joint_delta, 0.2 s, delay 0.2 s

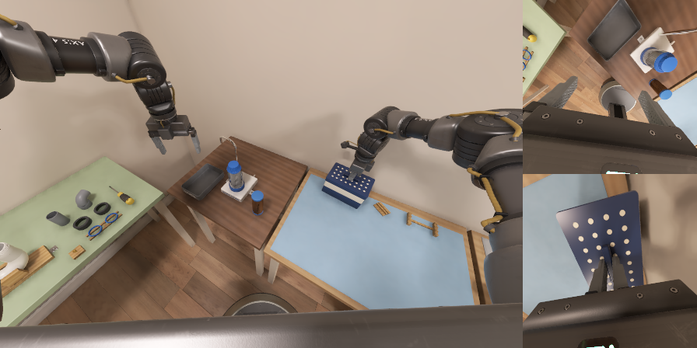R joints 91 38 -117 67 -65 7 71, 612 -420 123, 5 -5 -100, 77 -63 7, 11. L joints 118 23 -128 83 -66 28 148, 600 261 310, 0 0 -100, 0 -100 0, 110. Torso joints 781. Base. Camera 128 -3 711, 66 -2 -75, -4 -100 0

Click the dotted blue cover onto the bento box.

R486476491426494561458489 L500500500501500500501500 B500500500
